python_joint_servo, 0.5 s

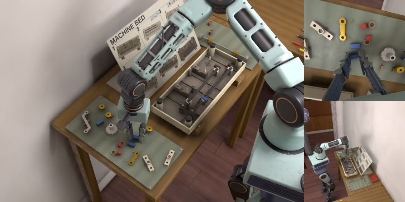R joints 36 66 62 110 -74 57 140, 483 78 29, 0 0 -100, 98 22 0, 24. Torso joints 441. Base. Camera 160 663 1093, 25 -56 -79, -92 -40 -1
arm.servo_j([0.636, 1.149, 1.083, 1.926, -1.286, 0.994, 2.449])
arm.gripper.move(0.024)
torso.move(0.441)
base.move(0.000, 0.000, 0.000)

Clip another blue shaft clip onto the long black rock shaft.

arm.servo_j([0.725, 1.067, 1.173, 1.992, -1.213, 1.035, 2.452])
arm.gripper.move(0.000)
